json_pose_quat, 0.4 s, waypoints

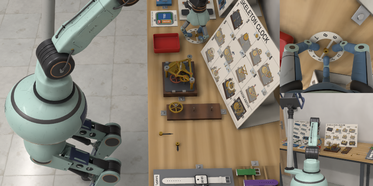R 529 258 -1, 0 0 -100, 100 -2 0, 35, tips 0 -28 132, 21 12 129, -21 12 129. Base. Camera 302 -1231 1315, -2 66 -75, 100 -2 -4
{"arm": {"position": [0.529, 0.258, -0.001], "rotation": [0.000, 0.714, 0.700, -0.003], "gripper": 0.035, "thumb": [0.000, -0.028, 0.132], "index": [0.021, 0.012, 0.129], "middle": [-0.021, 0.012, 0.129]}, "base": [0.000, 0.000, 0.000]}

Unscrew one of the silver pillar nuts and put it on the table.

{"arm": {"position": [0.530, 0.258, 0.018], "rotation": [0.001, 0.714, 0.700, -0.002], "gripper": 0.045, "thumb": [0.000, -0.031, 0.132], "index": [0.027, 0.015, 0.132], "middle": [-0.027, 0.016, 0.132]}}
